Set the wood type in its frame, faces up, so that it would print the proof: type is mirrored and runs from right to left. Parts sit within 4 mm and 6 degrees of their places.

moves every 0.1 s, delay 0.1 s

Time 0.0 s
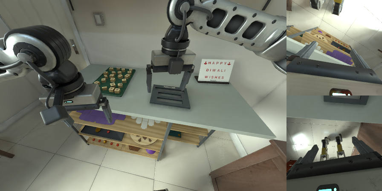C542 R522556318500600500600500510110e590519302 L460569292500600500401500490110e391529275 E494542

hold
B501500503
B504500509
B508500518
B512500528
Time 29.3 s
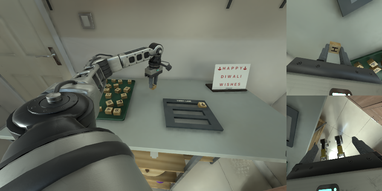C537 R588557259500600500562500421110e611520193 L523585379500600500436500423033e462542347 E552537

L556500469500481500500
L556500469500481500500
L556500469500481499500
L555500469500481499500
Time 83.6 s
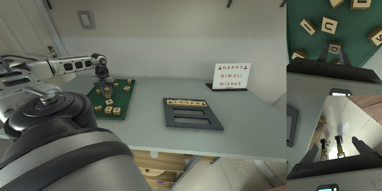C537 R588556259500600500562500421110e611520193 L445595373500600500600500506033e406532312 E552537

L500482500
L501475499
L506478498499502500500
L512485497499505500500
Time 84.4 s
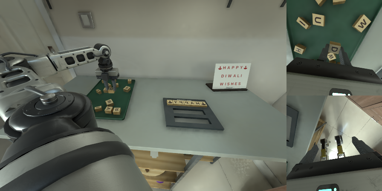C537 R588556259500600500562500421110e611520193 L459583369500600500599500488033e410533318 E552537

L557500483500521500500
L558500483500522500500
L558500484500522499500
L558500484499521499500
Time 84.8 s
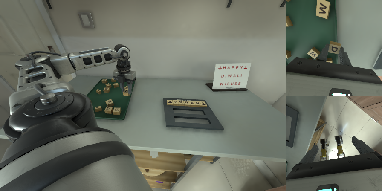C537 R588556259500600500562500421110e611520193 L484583362499600501590501457033e422534330 E552537

L558500483499521500500
L557500483500522500500
L557500484500522499500e547503523
L558500484500521499500e551501520
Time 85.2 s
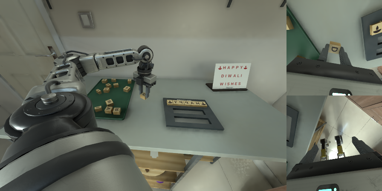C537 R588556259500600500562500421110e611519193 L509583354499600500571500430033e441536342 E552537

L558500484500521500500e553502516
L558500484500521500500e555501512
L557500483500521499500
L557500483500522499500
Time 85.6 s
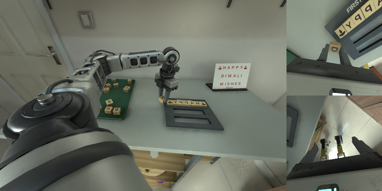C537 R588556259500600500562500421110e611519193 L534583347499600500546500411033e466536347 E552537

L558500484500522499500
L557500484501521500500
L556501484501521500500
L552503485500520499500
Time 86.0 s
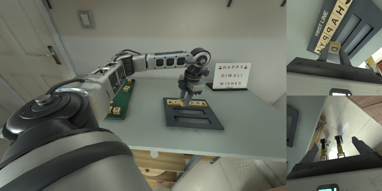C537 R588556259500600500562500421110e611519193 L559583340499600500514500401033e491536344 E552537

L542506488500515499500
L530508492500511499500
L516507496500506499500
L506505499500502500500
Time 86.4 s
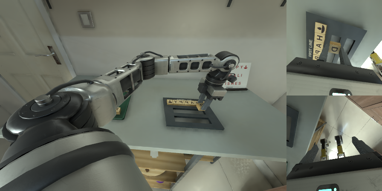C537 R588556259500600500562500421110e611519193 L576585335500600500493500400033e504537339 E552537

L501502500
hold
L500500500
hold
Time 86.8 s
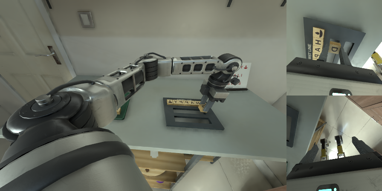C537 R588556259500600500562500421110e611519193 L576586335500600500492500400033e505537339 E552537

hold
L500501500
L500502500
L500506500
L500509500
L500510500
